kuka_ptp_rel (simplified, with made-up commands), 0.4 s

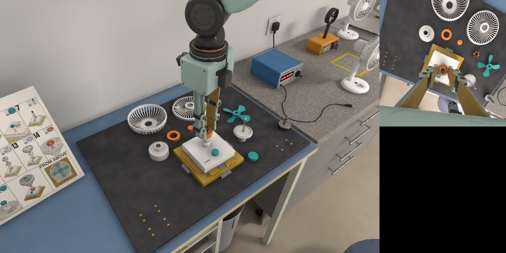R joints 56 38 92 0 50 -163, 493 -682 139, 0 1 -100, -96 -30 0, 37. Torso joints 53. Camera 850 -235 689, -40 -60 -69, -82 57 -2

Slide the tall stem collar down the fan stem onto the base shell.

PTP_REL {A1 0.02, A2 0.18, A3 0.09, A4 0.00, A5 -0.27, A6 -0.02}
GRIP(33.6)
